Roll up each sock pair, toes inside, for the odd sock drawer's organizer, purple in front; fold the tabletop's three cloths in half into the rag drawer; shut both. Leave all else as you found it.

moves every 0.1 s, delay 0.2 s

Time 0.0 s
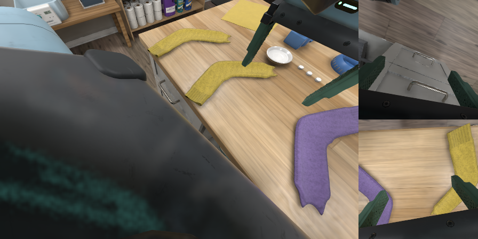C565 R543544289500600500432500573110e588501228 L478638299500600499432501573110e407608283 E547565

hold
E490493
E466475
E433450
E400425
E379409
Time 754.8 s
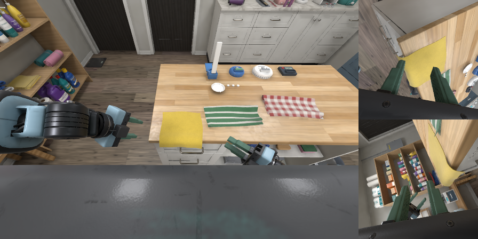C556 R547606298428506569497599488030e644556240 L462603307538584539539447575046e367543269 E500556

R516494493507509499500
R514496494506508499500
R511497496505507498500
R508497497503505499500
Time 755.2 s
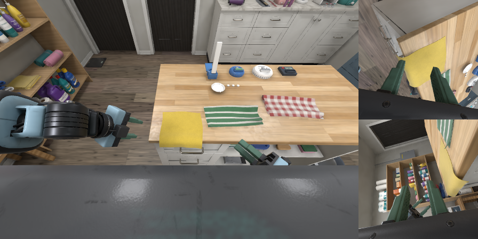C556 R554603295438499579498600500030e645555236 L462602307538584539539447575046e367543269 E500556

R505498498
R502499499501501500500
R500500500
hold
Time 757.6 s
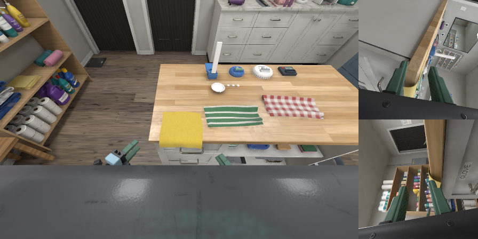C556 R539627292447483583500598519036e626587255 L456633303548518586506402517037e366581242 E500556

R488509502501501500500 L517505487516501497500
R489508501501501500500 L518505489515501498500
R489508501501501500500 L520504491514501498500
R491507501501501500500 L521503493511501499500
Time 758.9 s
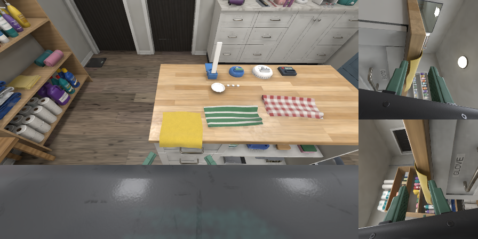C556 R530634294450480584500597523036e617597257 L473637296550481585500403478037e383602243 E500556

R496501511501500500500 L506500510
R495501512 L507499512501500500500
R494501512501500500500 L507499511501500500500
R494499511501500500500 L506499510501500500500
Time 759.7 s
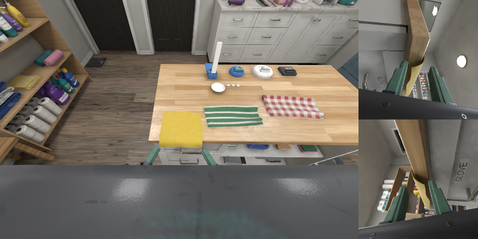C556 R527634302449479584500597525036e613597261 L477636303550478584500403475037e387604247 E500556

R496497506 L503496503
R498496503500500500497 L502495500500500500500
R499495500499500500500 L500495497498500500500
R500495497498500500497 L500495496496500500495
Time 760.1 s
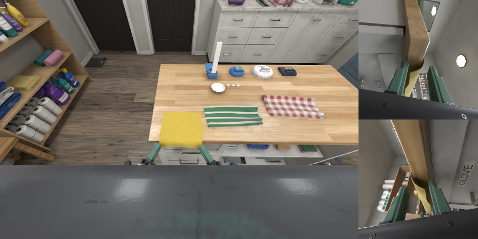C556 R525633305449478583500597526035e612597262 L479634305550478584500403474034e388604248 E500556

R500495496497500500500 L500495497495500500500
R500495496496500500496 L501495497495500500497
R500495498494500500500e505493502 L501495499494500500500
R500495500492500500495 L501495501493500500495
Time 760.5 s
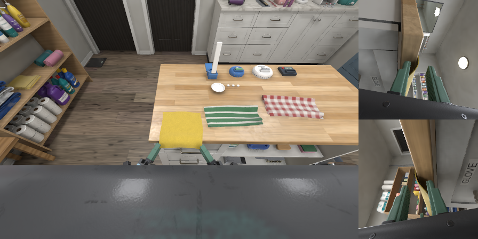C556 R524631304449480584500597523030e614596262 L479632304550482585500402479029e386603247 E500556

R499496502491500500500 L501496503492500500500
R498498503491501500497 L502498504492500500500
R498499504493500500500 L502499504494500500500
R499500504495500500500 L502500503495500500500
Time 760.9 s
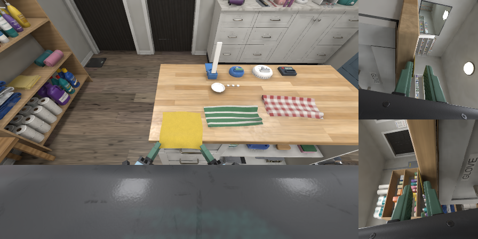C556 R524629304450491586500599510018e616593263 L480630305550492586500400491021e383601247 E500556

R499500502497500500500 L501500502
R499500500 L500500501499500500497
L500500500
hold
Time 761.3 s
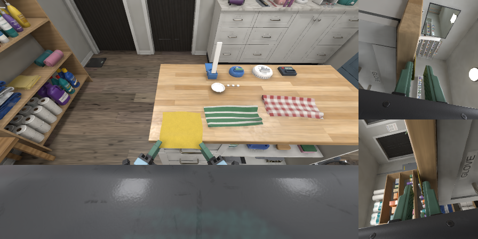C556 R523629305450497586500600504018e617592263 L480630306550497587500400497021e383600247 E500556

hold
hold
R500501500500500500494 L500501500500500500495
R500502501500500500490 L500502500500500500491
R500503501 L500503501
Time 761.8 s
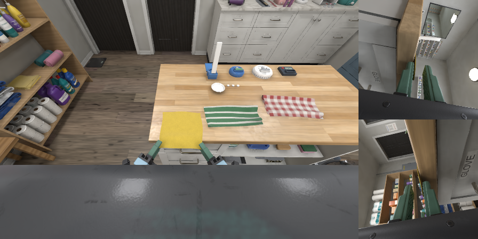C556 R523629305450497586500600504018e617592263 L480630306550497587500400497013e383600247 E500556

R500503501500500500494 L500503501500500500493
R500503500 L500503501
R500503500 L500503501
L500503500
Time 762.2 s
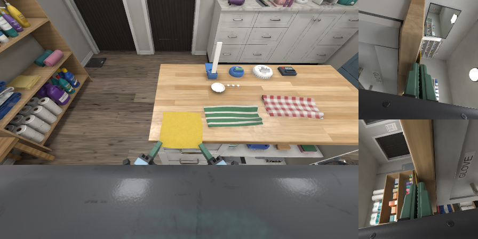C556 R523630305450497586500600504002e617593263 L480631306550497587500400497002e383601247 E500556

hold
L500500500
hold
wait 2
R500500501497500500500 L500499501498500500500
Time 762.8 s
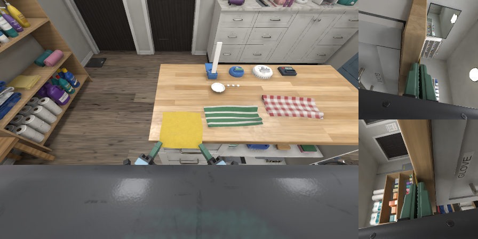C556 R523631305450496586500600504002e616593263 L480632306550497587500400497002e384601247 E500556

R500498503493500500500 L500497502494500500500e496495504
R501495504489500499500 L500494503489500500500
R501493505485500499500 L500493504485500500500
R500491505483501500500e510483507 L500492504483500500500
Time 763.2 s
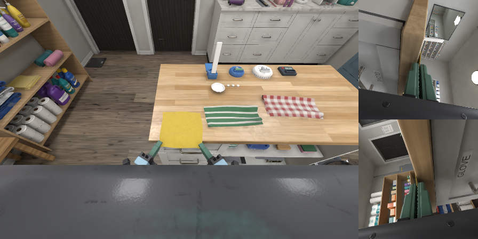C556 R524630306450505586500600494002e618590263 L480631307550505587500400506002e382599248 E500556

R500490505482501500500e508482509 L500491504482500500500
R500490505482500500500e509480508 L500491503482500500500
R500490504482500500500e508480509 L501491503482500500500
R501491505482500500500e506479511 L501491504481500500500
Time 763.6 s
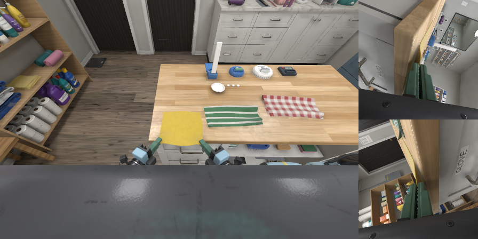C556 R524625308450527582500595469002e623583266 L480627309550527583500405531002e379594252 E500556

R500491506481500500500e505477512 L500492505481500500500
R500491508481500500500e503475513 L500492507482500500500
R500491509481500500500e502473515 L500492508481500500500
R500492509481501500500e501472516 L500492508481500500500
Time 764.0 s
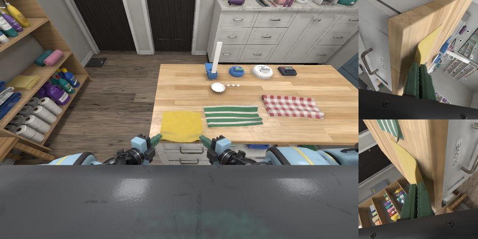C556 R523621310450548572500583444002e625573271 L481623311550548572499417555002e377587260 E500556

R501491509481501500500 L500492509481500500500
R500491509482500500500 L501491509481500500500
R500492509482500500500 L501492508481501500500
R500492509481500500500 L500492508481501500500
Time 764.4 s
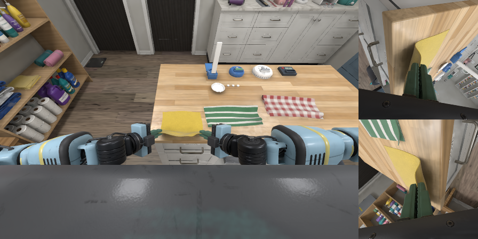C556 R523617314450566556500565424002e625561277 L481619315550566556499435576002e378577270 E500556

R501493509481500500500 L500492508481500500500
R501493509481500500500 L501493507481500500500
R500493508481500500500 L501493507481500500500e506480517
R500493508481500500500 L500493508481500500500
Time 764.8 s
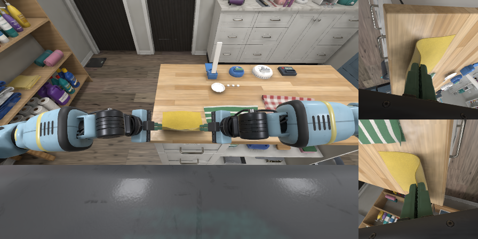C556 R524614318450579536500542409002e623548283 L481616318550579536500459591002e379568277 E500556

R500493508481500500500e489476511 L500493508481500500500
R500494508481501500500 L500494508482500500500
R500495508481501500500 L500495508482500500500
R500500508481500500500 L500500508481500500500
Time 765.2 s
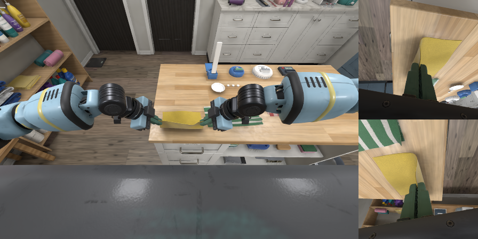C556 R524611322450586513500515401002e618539287 L481613322550586513500485599002e383562283 E500556

R499503508482500500500 L501503508481500500500
R500507508482500500500 L501506509482500500500
R500507508482500500500 L500507509483500500500
R500508508482500500500e481511513 L500508509483500500500
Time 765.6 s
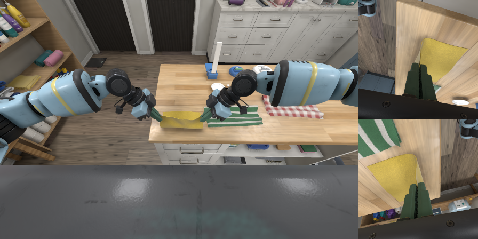C556 R523612325450586492500491400002e614541291 L481613325550586492500510600002e387562287 E500556

R499508509483500500500 L500508509483500500500
R500508509485500500500 L500508509484500500500
R500508508487500500500 L500507509487500500500
R500508508489501500500 L500508509489500500500
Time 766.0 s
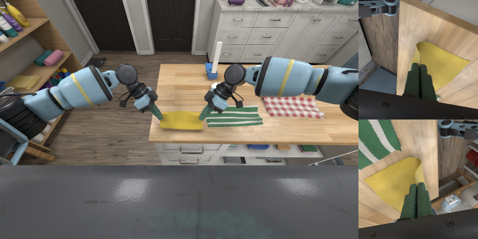C556 R523615329450580468501463407002e604548297 L481617330550580468500537593002e398565293 E500556

R500508508490501500500 L500508509491499500500e519502508
R500509508491500499500 L500508509492499500500e519501507
R499508508492500500500 L500508508492500500500e520502507
R500509507493500500500 L500509507492500500500
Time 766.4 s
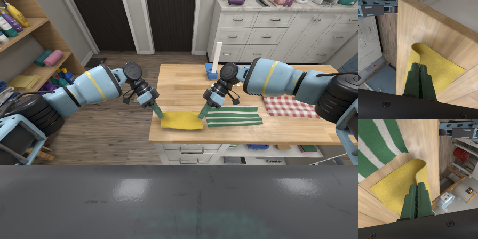C556 R523619333450575456500449414002e596553300 L481620334551575457500551586002e407567297 E500556

R500508507493500500500 L500508508493500500500
R500506507494500500500 L500507507494500500500
R500506506495500499500 L500507506495500501500
R500506505496500499500 L500506506496500501500
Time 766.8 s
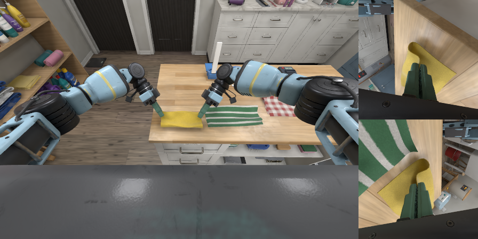C556 R523622337450569448500440420002e587558302 L481624337551569448500560580002e416569300 E500556

R499505504497500500500 L500505505497500500500
R500504503497500500500 L500504503498500500500
R500503502498500500500 L500502502498500500500
L500501501
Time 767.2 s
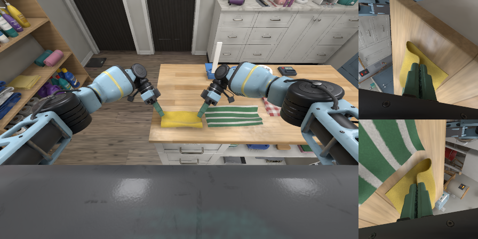C556 R523624339450567445500436423002e581561303 L481626339550567445500564577002e423569301 E500556

hold
hold
hold
R500500502499500500500 L500500501499500500500
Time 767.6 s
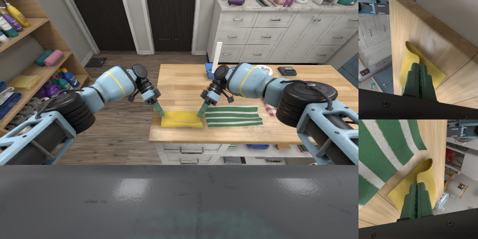C556 R523624339450566444500436423002e580562304 L481626340550566444500564577002e424570301 E500556

R500500503 L500500503
R500500503498500500500 L500500504498500500500
R500500504497500500510 L500500504498500500510
R500499503498500500508 L500499504498500500508
